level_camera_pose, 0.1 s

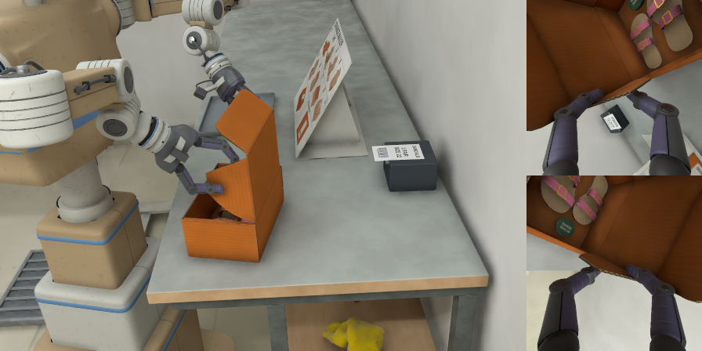R -117 528 931, 68 70 22, 65 -71 26, 34, tips 0 -26 146, 0 25 146. L -59 528 1148, 48 71 -52, -44 71 55, 33, tips 0 25 146, 0 -25 146. Base. Camera 726, -4 49 87, 100 8 0
R471632483568570522565429526034t500500500i500500500 L485632537548571448456571555033t500500500i500500500 B500500500

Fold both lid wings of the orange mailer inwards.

R472632485569571513569430517033 L485632535554571454448571548033i500499500
